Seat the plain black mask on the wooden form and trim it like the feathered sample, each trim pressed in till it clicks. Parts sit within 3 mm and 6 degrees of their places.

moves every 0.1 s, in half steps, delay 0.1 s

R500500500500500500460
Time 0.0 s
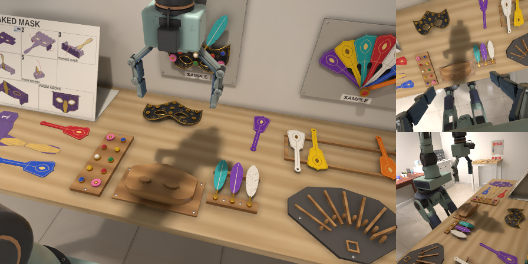C542 R495587368500600500598500480138e460476299

R499506510500500500460
R496516527500500500460
R492532549500500500460
R489544570500498500460
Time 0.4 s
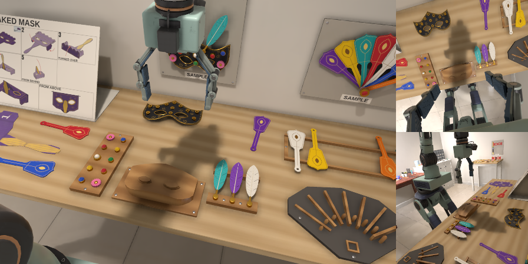C542 R494590372500600500598500480114e461477301

R488554587500498500460
R487558593500498500460
R487558593502498499460
R486560595502498499460
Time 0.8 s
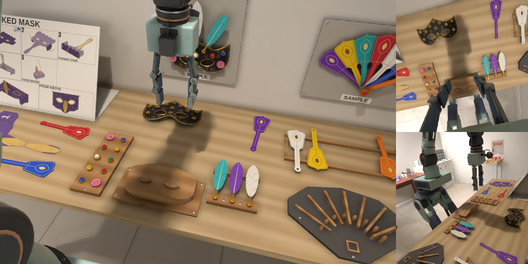C542 R491601391500600499598500481056e466484318

R486560595502498499473
R486560595503498501500
R486558595503498501500
R488558594
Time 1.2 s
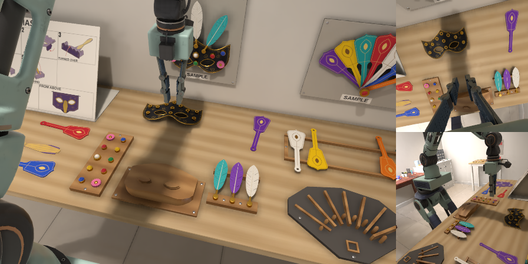C542 R488614411500600499598500482022e468497337

R486560595502498499500
R488558594
R489560591503498501500
R490560583
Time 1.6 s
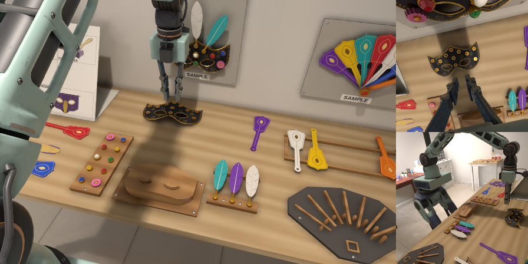C542 R486627432500600499599500484022e469517353

R490554562
R495546532
R501528512
hold
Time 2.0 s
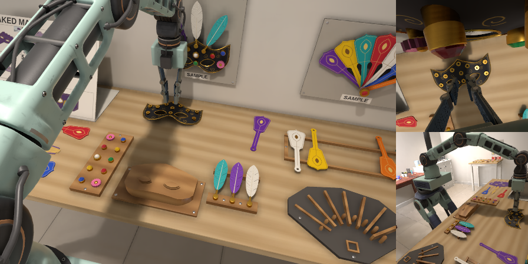C542 R484638442500600499599500484022e468536362

hold
hold
R500502500
R501516502
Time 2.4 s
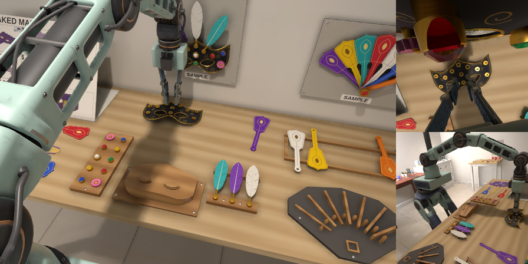C542 R484639442500600500599500484022e468537362

R501528502500498500500
R499532503
R498528501
R500518500
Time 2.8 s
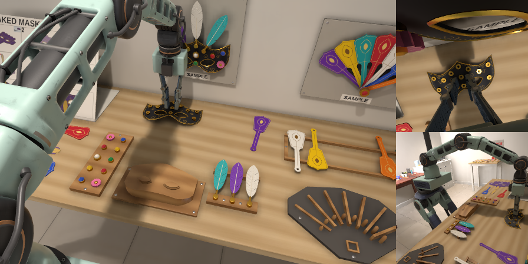C542 R484644443500600500599500485022e469541363

R500508500
hold
hold
R500500500500500500488
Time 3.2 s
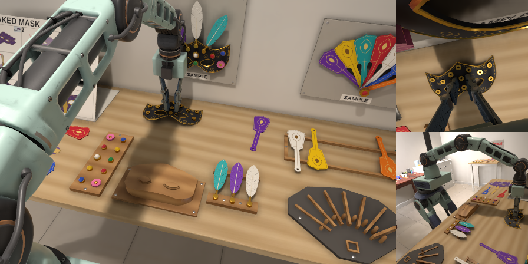C542 R484646443500600500599500485022e469542363

hold
hold
hold
hold
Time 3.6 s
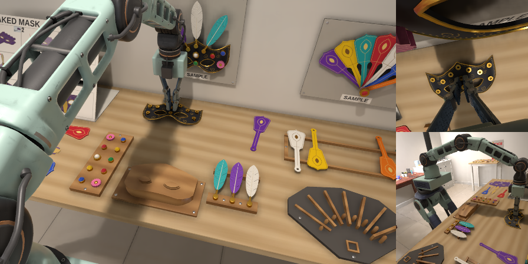C542 R484646443500600500599500485009e469542363

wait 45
R500500500
R500484500
R499466496
R499448477
R500448452
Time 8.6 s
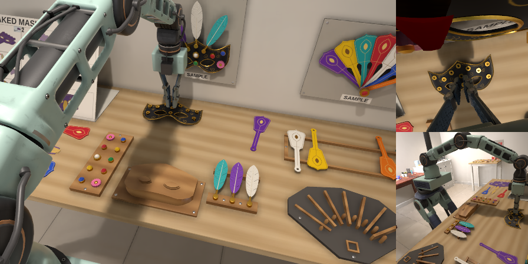C542 R484641442500600500599500485009e469539363

R500464423500502500500
R499482397499504498500
R498490388
R497492387498504501500
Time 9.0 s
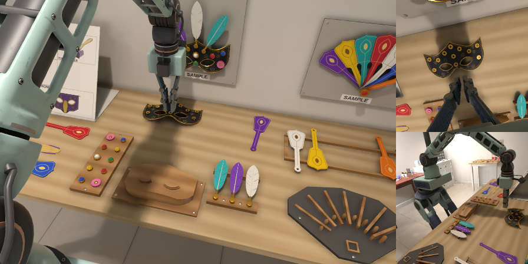C542 R484634424501600501599500483009e468518354

R499492386
R499492386
R497494387496502501500
R497494387496504501500
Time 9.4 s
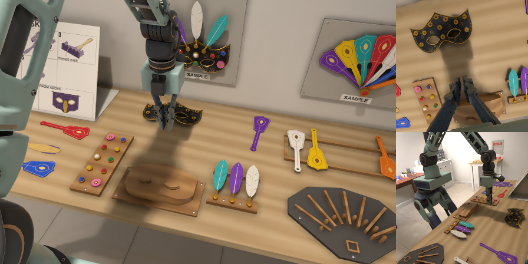C542 R483632400500600501598500482009e468501341

R499492386497504499500
R498492388
R498498396498502501500
R497506406497504502500
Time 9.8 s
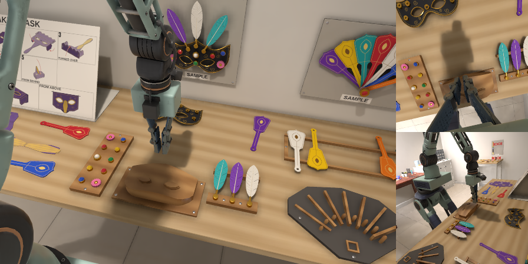C542 R483631376500600501598500479009e467490328

R498520439
R500530474497500499500
R499522496
R499508498
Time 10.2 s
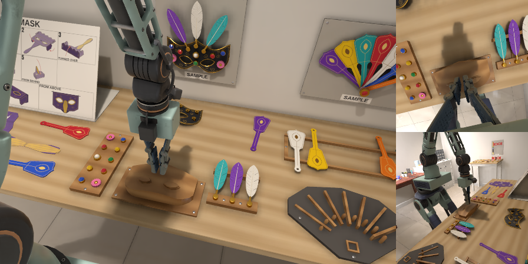C542 R483635365500600500598500478009e468488324

hold
hold
R499500517500500500513
R500498536500498500500
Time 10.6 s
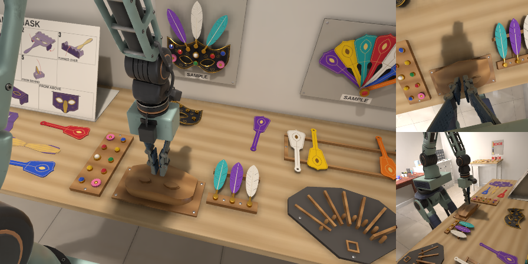C542 R483636365500600500598500478009e468489325

R502496561
R501496578500498500500
R501498593500496500500
R503500599
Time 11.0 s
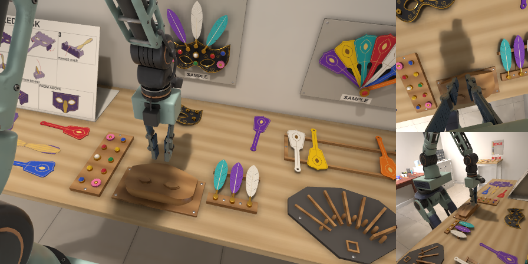C542 R483635379500600499598500479022e468492330

R504500603
R502500602503498501500
R500502598
R503502599502498499500
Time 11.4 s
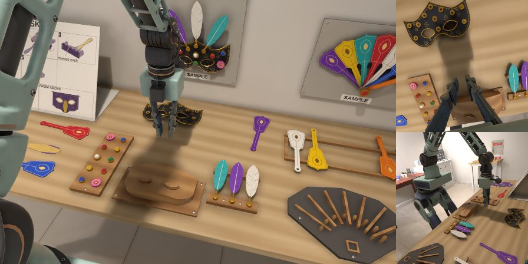C542 R483635401500600499598500481022e468501341

R502502602502496499500
R501502600
R502502602
R502502602502498499500
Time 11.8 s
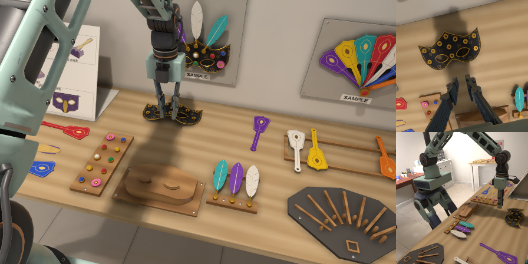C542 R484635422500600499599500483022e468514351

R502502597
R501504585503498501500
R503514558
R503520529
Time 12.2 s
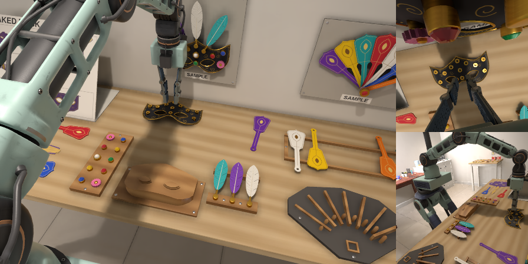C542 R484636441500600499599500485022e468533361

R501512512
hold
hold
hold
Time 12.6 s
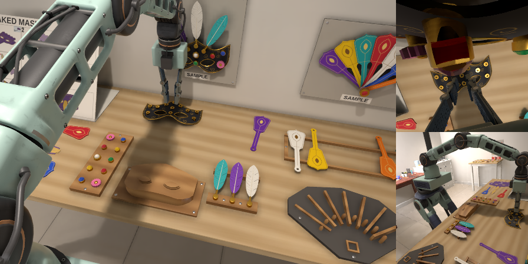C542 R484639444500600500599500485022e468539363

R500516500
R500532500
R500538500
R501530502
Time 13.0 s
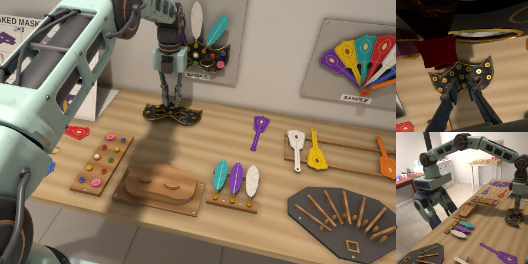C542 R484643444500600500599500485022e468541363

R500518500
R500508500
R500502500
R500502500502500499488
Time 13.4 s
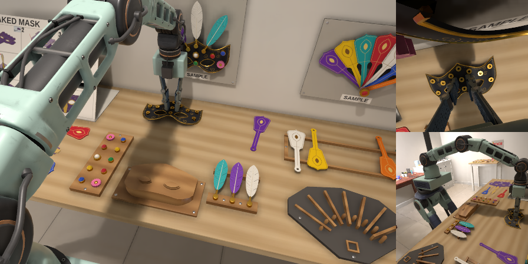C542 R484646444500600500599500485022e468544364

hold
hold
hold
R500500500
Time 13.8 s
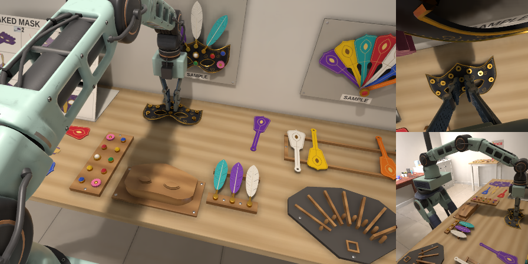C542 R484646444500600501599500485013e468543364

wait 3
R499482498
R500462493
R499448477
R498450458
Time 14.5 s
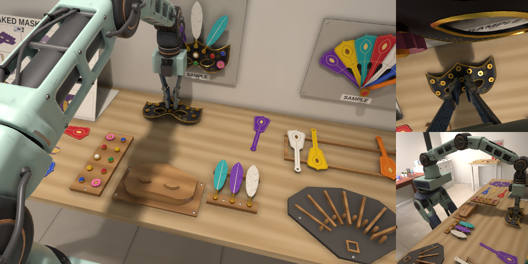C542 R484643443500600501599500485013e468539363

R497464427498502501500
R500480402
R500488387498504501500
R498490384497504499500
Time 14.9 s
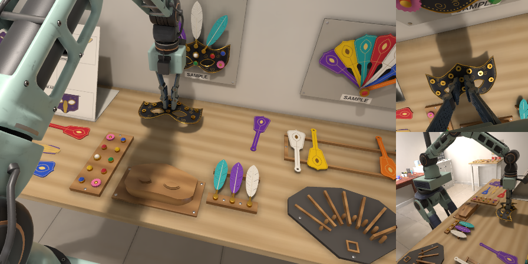C542 R484635429500600501599500484013e468519354

R498494384
R499494386497502499500
R500492387498504501500
R497492387498504501500
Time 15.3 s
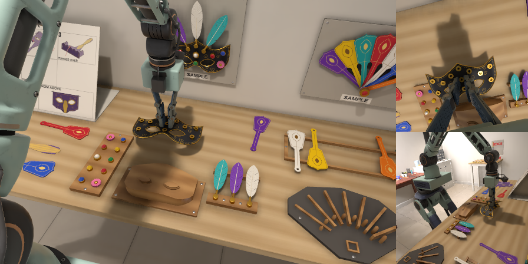C542 R483633404501600501598499482013e467502342

R497492387
R498492388497504499500
R498496391
R499504405
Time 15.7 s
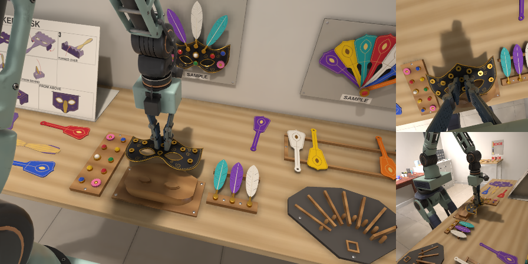C542 R483631380501600502598500479013e467491329

R500520438
R500530474498502501500
R498522494
R499508498
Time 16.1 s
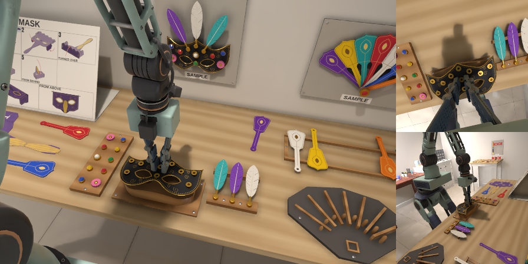C542 R483635366501600501597500478013e468488325

hold
hold
R502508503
R501516504
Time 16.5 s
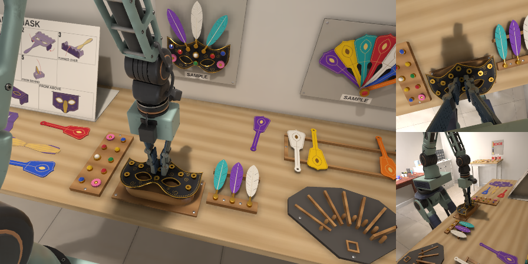C542 R483636366500600501597500477013e468489325

R501518504
R501516502
R502512499
R500508500
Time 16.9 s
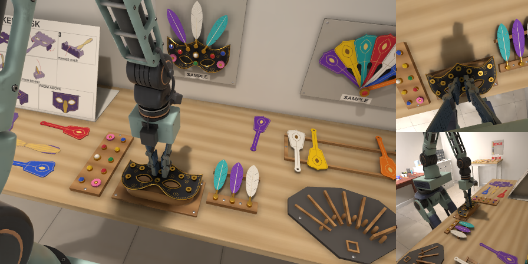C542 R483639366500600501597500477013e469491328

hold
hold
R500502500499498498510
R500502500500500500509
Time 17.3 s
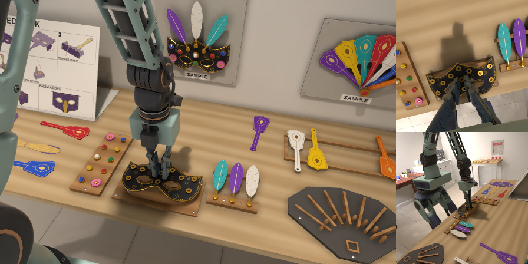C542 R483640366500600501597500477013e469491329

R500502500500500500500
hold
R498494501
R494482502
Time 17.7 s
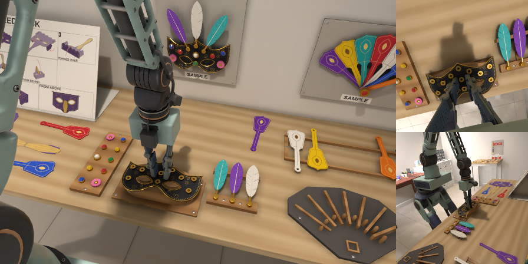C542 R483640366501600501598499478022e469491329

R476478511
R449488524
R427498539
R418504542
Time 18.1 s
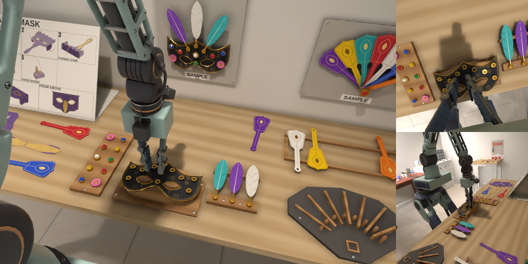C542 R477637369501600501598499478022e465490328

R412506544
R412508544
R415514542499500503500
R424522538
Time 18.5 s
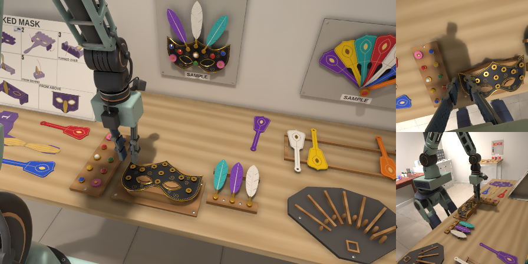C542 R459638379501600500598499478022e453492334

R441528530
R466526518
R486520507
hold
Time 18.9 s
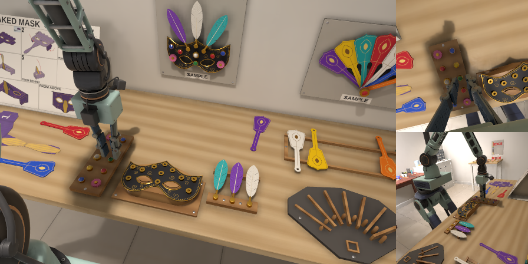C542 R446643385500600500598500478022e447498340

R500502500500500500500
hold
hold
R498508501
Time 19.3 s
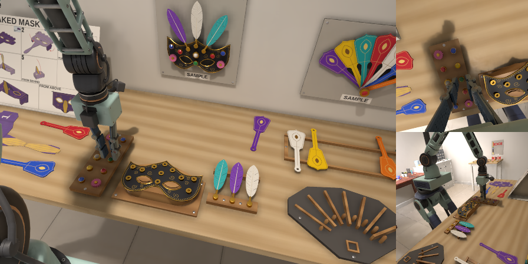C542 R445644385500600500598500478022e446499341

R497514499
R498518501
R500514500
R500510500
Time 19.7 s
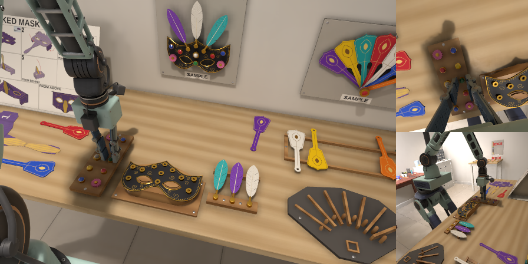C542 R445647385500600500598500478022e446500342

hold
R500502500
R500500500500500500478
hold
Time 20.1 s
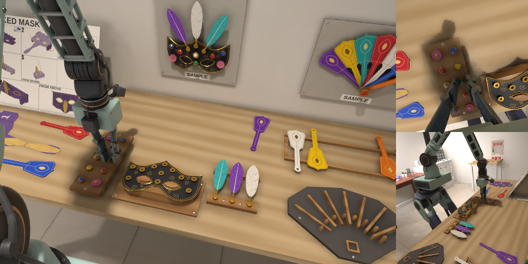C542 R445648385500600500598500478022e446501343

hold
hold
hold
hold
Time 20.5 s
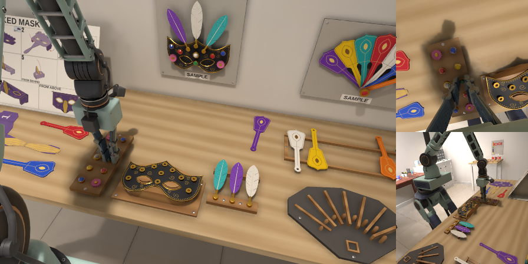C542 R445648385500600500598500478014e446501343

R500498500
R500482500
R505464497
R523444485
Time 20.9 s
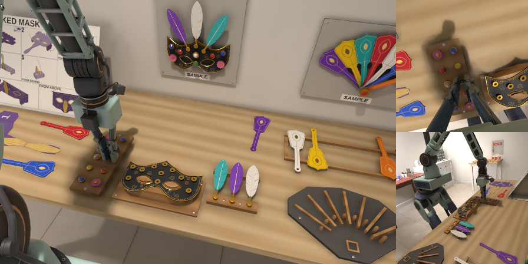C542 R445646385500600500598500478014e446500342

R543436471
R567450456
R581474444
R589492439
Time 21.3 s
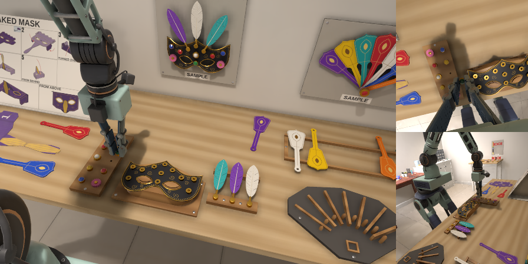C542 R456634378500600500598500478014e451491332

R592498439
R587502443
R580502447
R557506462
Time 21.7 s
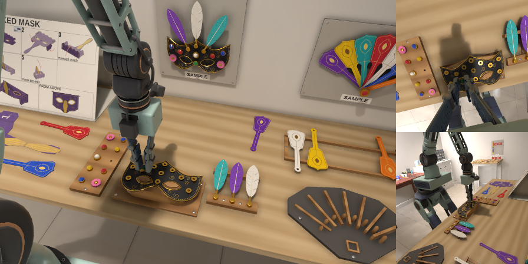C542 R475634365500600500598500478014e462487325

R533510478
R515508490
R505502497500500500500
hold
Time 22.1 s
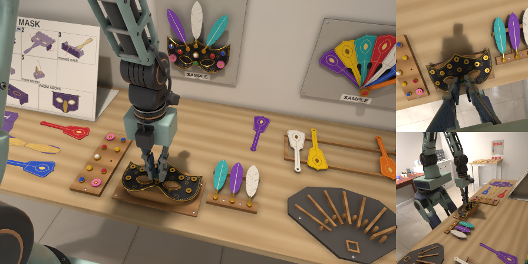C542 R482635360500600500598500478014e467487323

R498500501
hold
hold
R500506500
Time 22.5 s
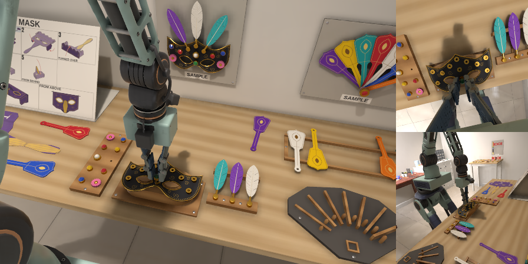C542 R482635361500600500598500478014e467487323

R498512501
R498514501
R500514500
R500516500
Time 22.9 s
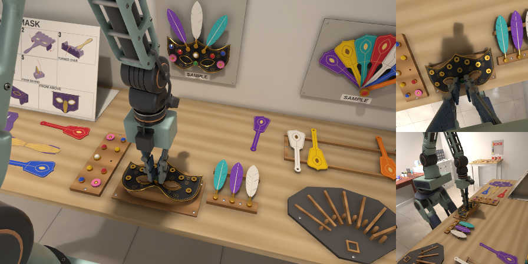C542 R481638361500600500598500478014e468488325

R500518500
R500520500
R500526500
hold
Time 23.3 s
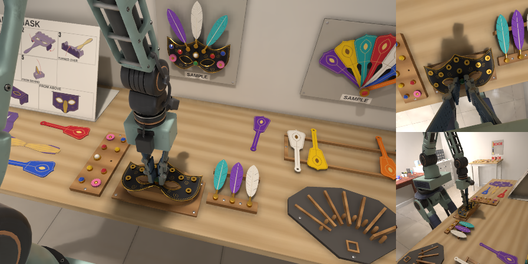C542 R481639361500600500598500478014e468489326

hold
R500514500
R500502500498500501510
R500500500500500500506
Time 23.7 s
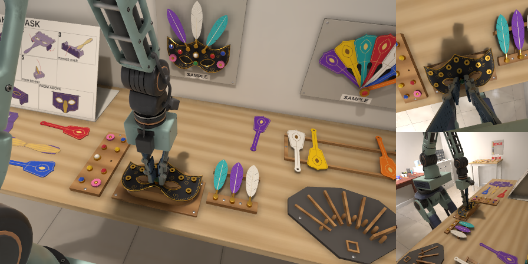C542 R482639361500600500598500478014e468489326

hold
hold
R500496500
R498484501
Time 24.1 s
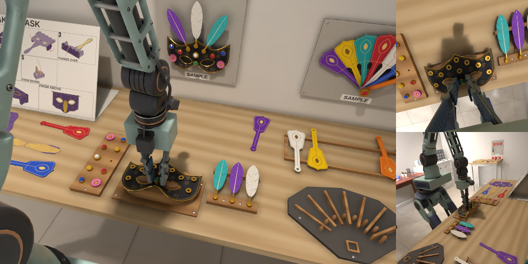C542 R482639361500600500598500478020e468489326

R493472504500500500507
R467476519
R438490536
R418498547
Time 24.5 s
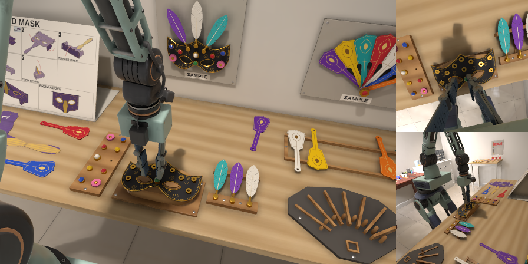C542 R477634363500600500598500478027e465487323

R413502550
R412506551
R412510551
R412518549
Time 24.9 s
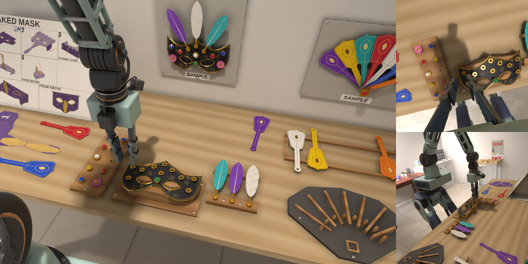C542 R460635373500600500598500478027e455489329

R416526546
R422528545
R429528542
R449526529
